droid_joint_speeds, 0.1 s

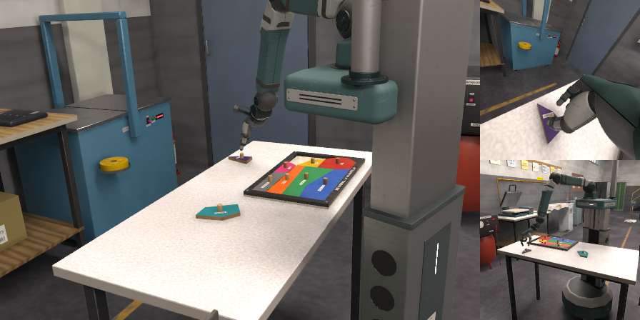R joints 18 73 90 -24 33, 658 -163 862, 25 26 -93, 72 -69 0, 18, tips 15 24 124, 15 70 125, 7 43 74. Torso joints 830. Base. Camera -569 985 1369, 70 -64 -32, -69 -72 -5

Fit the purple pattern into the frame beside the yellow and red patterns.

[-0.01, 0.18, -0.15, -0.04, 0.01, 0.89, 0.000, 0.000, 0.000, 0.000, 0.000, 0.000, 0.000, 0.000, 0.000, 0.000, 0.000, 0.000, 0.00]
